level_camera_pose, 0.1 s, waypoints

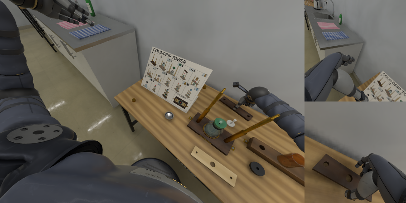R 580 561 388, 0 100 0, 82 0 57, 48, tips 15 4 124, 15 90 126, 6 44 74, -10 40 66, -21 39 59. L -242 118 476, 67 64 38, 49 0 -87, 96, tips 15 12 123, 21 -106 124, 4 -106 125, -13 -107 122, -28 -104 102. Base. Camera 1301, 0 80 60, 100 0 0
R645640347500600500582500557048t500500500i500500500m500500500r500500500l500500500 L439529369567564538549500413096t500500500i500500500m500500500r500500500l500500500 B500500500

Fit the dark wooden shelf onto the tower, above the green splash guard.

R645647347500600501583500556038t500507500i500493500 B500500501
